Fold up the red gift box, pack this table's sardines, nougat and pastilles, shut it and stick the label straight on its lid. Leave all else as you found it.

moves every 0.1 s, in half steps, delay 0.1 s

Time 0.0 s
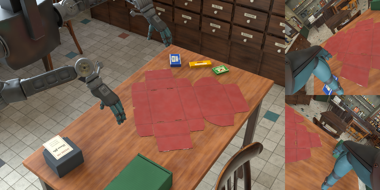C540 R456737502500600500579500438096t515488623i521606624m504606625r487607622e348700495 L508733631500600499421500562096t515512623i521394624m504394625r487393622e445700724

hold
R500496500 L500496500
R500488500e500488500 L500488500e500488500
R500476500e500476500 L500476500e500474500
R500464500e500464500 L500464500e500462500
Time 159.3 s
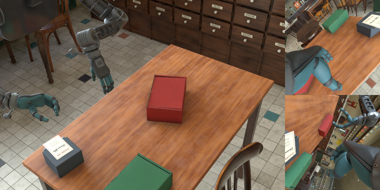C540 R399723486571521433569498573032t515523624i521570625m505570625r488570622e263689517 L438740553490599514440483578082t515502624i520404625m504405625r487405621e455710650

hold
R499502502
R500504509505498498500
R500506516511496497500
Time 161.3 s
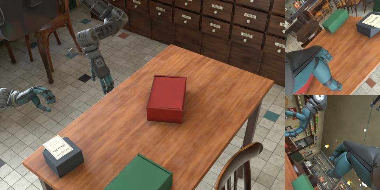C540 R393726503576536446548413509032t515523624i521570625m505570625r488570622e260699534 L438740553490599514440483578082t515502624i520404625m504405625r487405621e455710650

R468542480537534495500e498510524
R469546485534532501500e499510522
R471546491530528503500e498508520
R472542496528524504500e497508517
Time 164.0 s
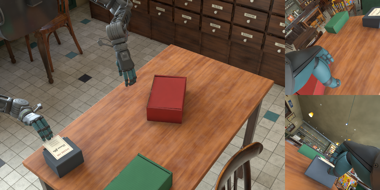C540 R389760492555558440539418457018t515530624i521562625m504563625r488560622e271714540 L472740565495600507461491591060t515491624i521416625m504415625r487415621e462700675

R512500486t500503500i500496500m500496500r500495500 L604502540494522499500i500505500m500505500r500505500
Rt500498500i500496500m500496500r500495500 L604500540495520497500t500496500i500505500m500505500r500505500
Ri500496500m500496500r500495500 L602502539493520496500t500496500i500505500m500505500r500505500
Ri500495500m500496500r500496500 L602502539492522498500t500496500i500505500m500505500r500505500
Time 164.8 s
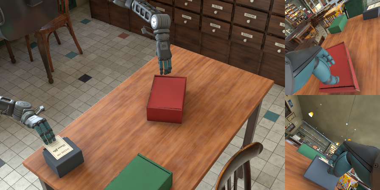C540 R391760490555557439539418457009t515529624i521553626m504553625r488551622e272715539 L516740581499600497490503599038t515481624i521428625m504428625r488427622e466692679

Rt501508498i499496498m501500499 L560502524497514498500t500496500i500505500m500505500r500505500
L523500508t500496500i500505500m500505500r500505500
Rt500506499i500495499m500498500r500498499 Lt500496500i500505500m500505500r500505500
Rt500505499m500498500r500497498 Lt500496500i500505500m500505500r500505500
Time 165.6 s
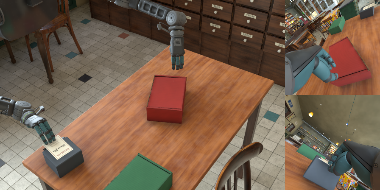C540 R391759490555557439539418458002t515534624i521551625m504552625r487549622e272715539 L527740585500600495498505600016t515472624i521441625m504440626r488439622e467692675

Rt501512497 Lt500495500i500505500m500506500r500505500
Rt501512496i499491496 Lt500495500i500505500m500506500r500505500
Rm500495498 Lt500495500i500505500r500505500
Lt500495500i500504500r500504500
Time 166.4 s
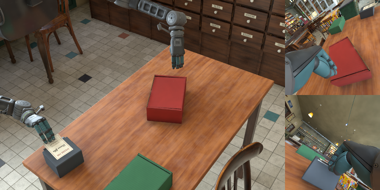C540 R391756490556556439537417458000t515537623i521549625m504550624r487548621e271714539 L527740585500600495498505600000t515461625i521449626m504449626r487449622e467692675

R501444498496500495500 Lt500493498i499505498m500502499
R502442497496500495500i499492497 Lt500495498i499504498
R502438497494500494500 L502500501t501496499
R500432500492500493500t500509498 Li500503499
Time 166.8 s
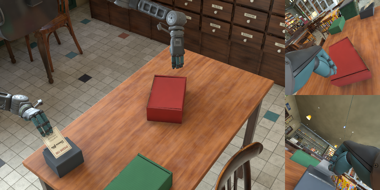C540 R392744489558552437535415461000t515538623i520549625m504550624r488547621e269711538 L527740585500600495498505600000t514459624i521449625m504450625r488449622e467692675

R516438511492498493500 L500500500
R544456532494492494500
R572474547496488495500t501510497i500491497m500496499
R589488554497486496500
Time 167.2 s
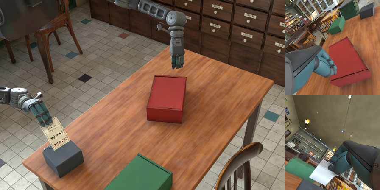C540 R398732493562547437533412466000t515538623i520549625m504550624r488547621e272715538 L527740585500600495498505600000t515459624i521449626m504450625r488449622e467692675

R594496557499484497500e567550503
R594498557499484497500t500511496i499490496m501495498e570546502
R593498554497484496500
R592500556497484496500
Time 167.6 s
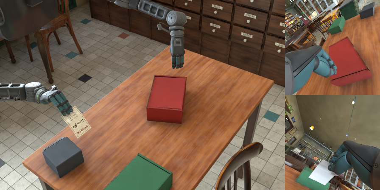C540 R417731505569545443534410471000t515537624i522547625m504550625r488547621e287725540 L527740585500600495498505600000t515459624i521449626m504450625r488449622e467692675

R592498556499484497500
R592498556499484497500
R593498554499484497500
R591500555499484497500
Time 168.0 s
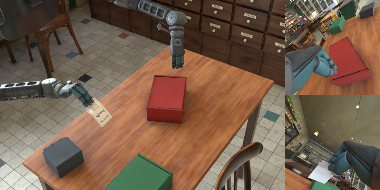C540 R437731517576542451535409476000t515537624i523547624m505550625r488547621e304732543 L527740585500600495498505600000t515459624i521449626m504450625r488449622e467692675

R587500553499486497500e577516502
R582500550499486497500
R581502548499486497500
R579504547499486497500t501512496i497493497m500495497
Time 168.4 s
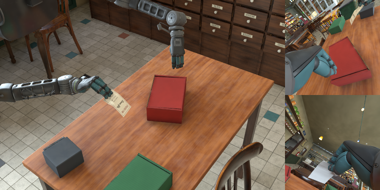C540 R456731529582540458535408480000t515537624i523547624m505549625r488547621e320735543 L527740585500600495498505600000t515459624i521449626m504450625r488449622e467692675

R578504548498486499500
R577504547498486499500
R578504546499488497500
R579504547499488497500
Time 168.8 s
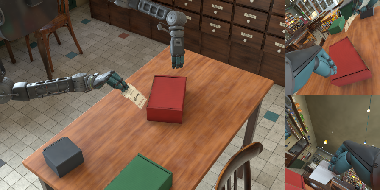C540 R473732539586538466535408485000t515537624i520547625m504549625r488547621e335734544 L527740585500600495498505600000t515459624i521449626m504450625r488449622e467692675

R578502548499486497500e578480495
R577504547499486497500e579476494
R578504546498486499500e581472499
R578504548498488499500e583468503
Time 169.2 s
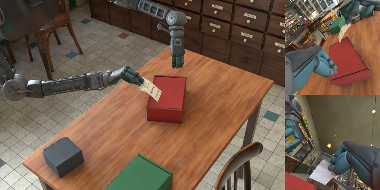C540 R489733549589536473534407489000t515537624i520547625m504549625r488547621e352729544 L527740585500600495498505600000t515459624i521449626m504450625r488449622e467692675

R577502550499488497500e591454493
R578504548501486498500e596440487
R561502534500490500500e577446493
R531500515
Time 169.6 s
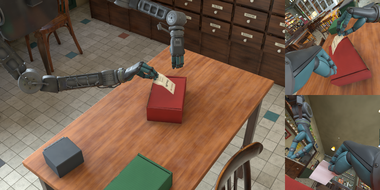C540 R506733559592534482533406493000t515537624i520547625m504549625r488547621e371718543 L527740585500600495498505600000t515459624i521449626m504450625r488449622e467692675

R504502505499498502500
hold
hold
hold
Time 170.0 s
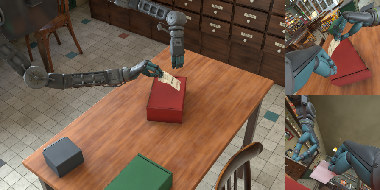C540 R508733560592535482534406494000t515537624i520547625m504549625r488547621e372718543 L527740585500600495498505600000t515459624i521449626m504450625r488449622e467692675

R502524501501502498500e512490507 L498508495
R501546503501504498500e524484514 L496514491
R501546503501502503500e520484509 L495518488
R497534501501502507500e508492498 L497518489
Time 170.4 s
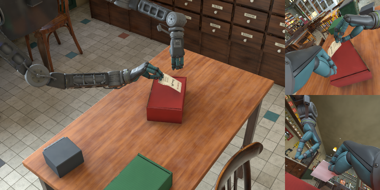C540 R508739561592534481533406493000t515537624i520547625m504549625r488547621e375715544 L527742584500600495498505600000t515459624i521449626m504451625r488449622e467692674

R493526501502500513500e497498485 L493518487
R488524500504500518500e489504475 L493518487
R487522502504500521500e487504474 L496518486
R489524503504500521500e489502478 L498518487
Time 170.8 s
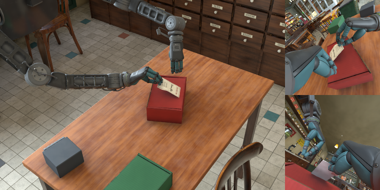C540 R506745561588543482542410491000t515537624i520547625m504549625r488547621e374715540 L526746581500600495498505600000t515459624i521449626m504451625r488449622e467694671

R492526502504500521500e495496481 L495516488
R495524502504498521500e498494483 L495514488498498499500
R497514501e500496488 L498510492
R500506500502500505500e500498496 L499504497500500500500
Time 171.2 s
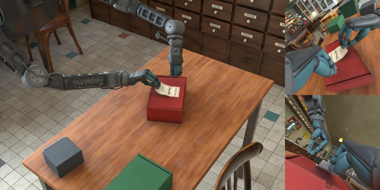C540 R504750561581556484555417488000t515537624i520547625m504549625r488547621e373715537 L525749579500600494497506600000t515459624i521449626m504451625r488449622e466695670

hold
hold
L492502468
L485506437
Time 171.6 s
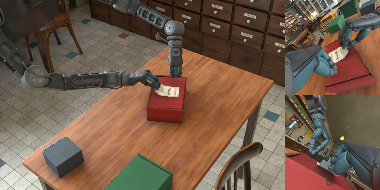C540 R504751561580557484556418488000t515537624i520547625m504549625r488547621e373714537 L525749578500600495497505600000t515459624i521449626m504451625r488449622e466695668

L481506419
R498500499 L483506424
L487516442
L490526460
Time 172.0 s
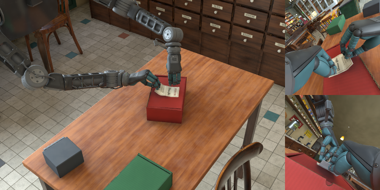C540 R504751561580557484556418488000t515537624i520547625m504549625r488547621e373715537 L521751563500600495498505600000t515459624i521449626m504451625r488449622e466696656

R500500500 L493534480t500497499i500503499e497504477
Rt502512496i500493497 L495532488
L497526496
L493524501t501492497i499505498m500502499
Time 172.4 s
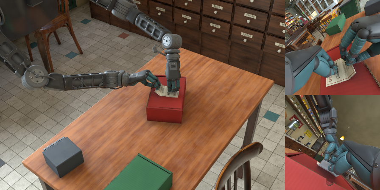C540 R505751561580557484556418488000t515537624i520547625m504548624r488547621e373715537 L521755558500600494497506600000t515459624i521449626m504451625r488449622e465696652

Lt502487495i499508496m501503498
hold
Rt501510497i500496498m500497498 Li499508497
Rt500503499i500499499m500499499
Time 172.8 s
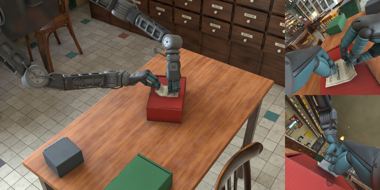C540 R505751561580557484556418488000t515536624i520547624m504548624r488547621e373715537 L521755557500600494497506600000t514457623i521450625m504451624r488449622e465697652

Rt500499500i500501501m500501500r500501500
Rt500497500i500504501m500504500r500504500
Rt500496500i500507502m500506501r500506500
Rt500491500i500515502m500512501r500515501
